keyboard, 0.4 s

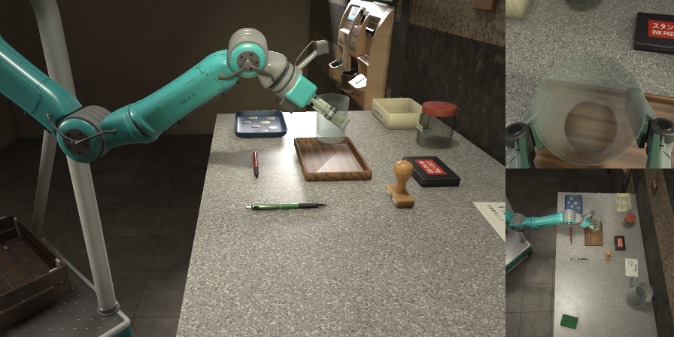R 170 267 845, 78 60 18, 22 0 -98, 64. Camera 360, -1 41 91, 100 2 0

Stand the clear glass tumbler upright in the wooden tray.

> a3 f18 s22 x10
